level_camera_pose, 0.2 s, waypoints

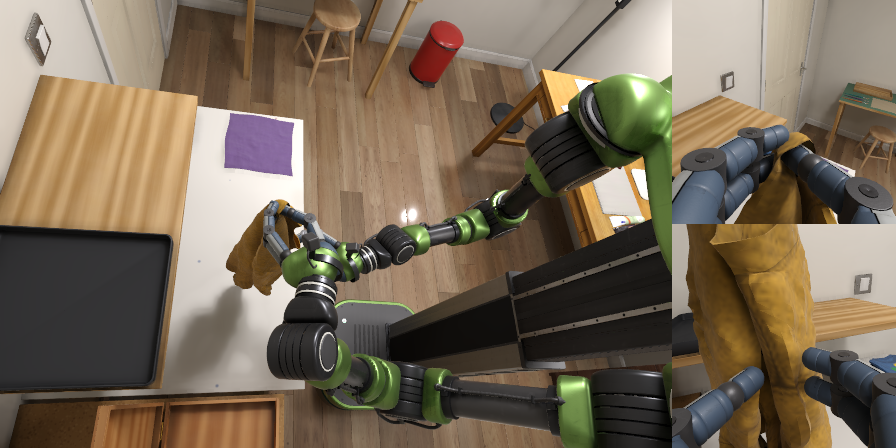R 120 821 299, -98 7 18, 18 0 98, 27, tips 0 -23 145, 12 21 147, -12 22 147. L 56 596 282, -45 24 86, 88 -1 47, 0, tips 0 5 146, 12 -5 148, -12 -6 147. Base. Camera 2041, 23 89 40, 97 -25 0
R530705325402507518518500598027t500500500i500500500m500500500 L514649320455524586588499547000t500500500i500500500m500500500 B500500500

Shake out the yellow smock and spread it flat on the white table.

R526706326402507518518500598028 Lt500467478i500525486m500526486
